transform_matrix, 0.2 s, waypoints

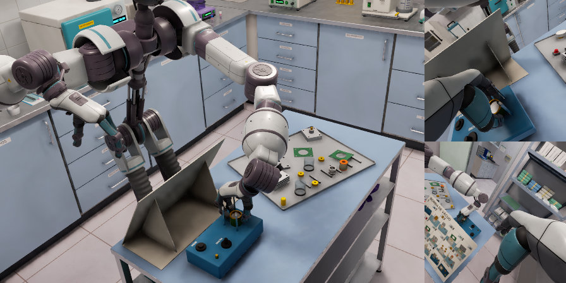R 447 -499 464, -1 1 -100, 94 35 0, 119, tips 21 -14 152, 30 130 154, 6 130 155. L 648 -187 99, -2 1 -100, 100 8 -2, 38, tips 22 -27 153, 34 -84 155, 8 -86 155. Base. Camera 1390 -997 1075, -60 60 -53, 74 67 -8
right matrix: -0.350 0.937 -0.006 0.447 0.937 0.350 0.008 -0.499 0.010 -0.003 -1.000 0.464; gripper: 0.119; thumb: 0.021 -0.014 0.152; index: 0.030 0.130 0.154; middle: 0.006 0.130 0.155
left matrix: -0.081 0.997 -0.016 0.648 0.997 0.081 0.005 -0.187 0.006 -0.015 -1.000 0.099; gripper: 0.038; thumb: 0.022 -0.027 0.153; index: 0.034 -0.084 0.155; middle: 0.008 -0.086 0.155
base: 0.000 0.000 0.000

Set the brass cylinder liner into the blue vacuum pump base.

right matrix: -0.350 0.937 -0.006 0.447 0.937 0.350 0.008 -0.499 0.010 -0.003 -1.000 0.465
left matrix: -0.081 0.997 -0.015 0.648 0.997 0.081 0.005 -0.187 0.006 -0.015 -1.000 0.124; gripper: 0.048; thumb: 0.022 -0.020 0.153; index: 0.034 -0.092 0.155; middle: 0.008 -0.094 0.155
